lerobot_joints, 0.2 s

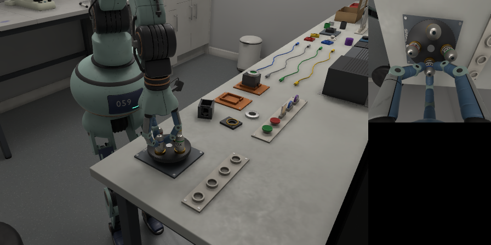R joints 8 29 101 1 43 -5, 486 -66 78, 0 0 -100, 100 -5 0, 19, tips 0 -17 146, 15 8 146, -16 9 145. Torso joints 282. Base. Camera 1077 -341 529, -73 43 -53, 50 86 0
{"j1.pos": 7.5, "j2.pos": 28.7, "j3.pos": 101.1, "j4.pos": 1.2, "j5.pos": 42.8, "j6.pos": -5.4, "grip.pos": 14, "thumb_x.pos": 0.0, "thumb_y.pos": -17.4, "thumb_z.pos": 145.5, "index_x.pos": 15.5, "index_y.pos": 7.8, "index_z.pos": 145.7, "middle_x.pos": -15.6, "middle_y.pos": 9.2, "middle_z.pos": 145.4, "t1.pos": 281.5, "forward.pos": 0.0, "left.pos": 0.0, "turn_left.pos": 0.0}

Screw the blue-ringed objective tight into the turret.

{"j1.pos": 7.6, "j2.pos": 28.6, "j3.pos": 101.1, "j4.pos": 1.2, "j5.pos": 42.6, "j6.pos": 21.0, "grip.pos": 3, "thumb_x.pos": 0.0, "thumb_y.pos": -7.1, "thumb_z.pos": 140.6, "index_x.pos": 0.4, "index_y.pos": 2.0, "index_z.pos": 137.9, "middle_x.pos": -3.3, "middle_y.pos": 0.8, "middle_z.pos": 138.1, "t1.pos": 281.6, "forward.pos": -0.2, "left.pos": -0.1, "turn_left.pos": 0.0}
